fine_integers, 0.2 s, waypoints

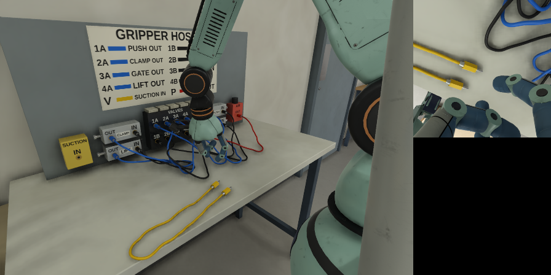R 376 26 106, 8 -23 -97, 23 -94 24, 33, tips 0 28 102, 19 12 147, -20 11 147. Base. Camera -83 405 413, 72 -58 -37, -63 -78 -1
37627,2551,10564,28805,3497,817,3291,0,2814,10217,1910,1188,14659,-1969,1135,14724,0,0,0

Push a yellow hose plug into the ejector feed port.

36799,2846,8367,28733,3230,521,3320,0,2798,10159,1920,1187,14654,-1944,1115,14713,-2,0,0
